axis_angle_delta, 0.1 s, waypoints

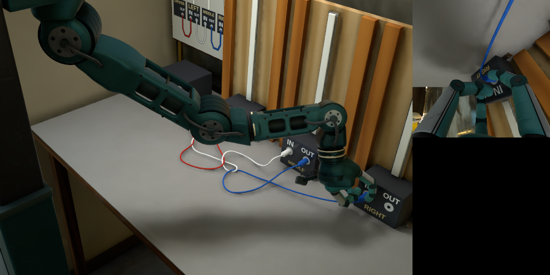R 543 -437 885, 50 -32 -81, 87 17 47, 24, tips 0 14 130, 20 12 153, -20 12 152. Base. Camera -311 -823 1638, 56 61 -56, 74 -67 1

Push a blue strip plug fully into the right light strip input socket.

position: -3.9 1.3 3.4; rotation: 0.01 0.00 1.00 0.5; gripper: 6.4; thumb: 0.0 -5.6 2.2; index: 1.6 1.0 0.0; middle: -1.7 1.0 0.0
base: 0.0 0.0 0.1
